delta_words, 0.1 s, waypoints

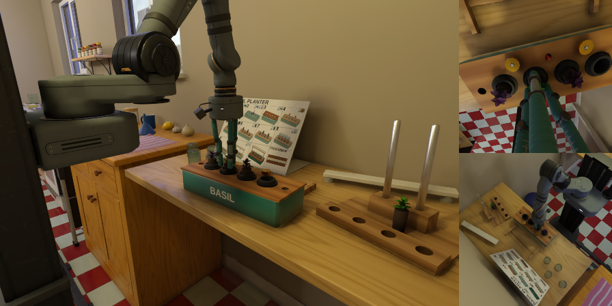R -11 255 778, 1 100 0, 98 -1 -22, 31. Base. Camera 370, -1 28 96, 100 2 0

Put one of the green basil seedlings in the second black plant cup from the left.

R right 0 tipaway 0 open 16 B500501500
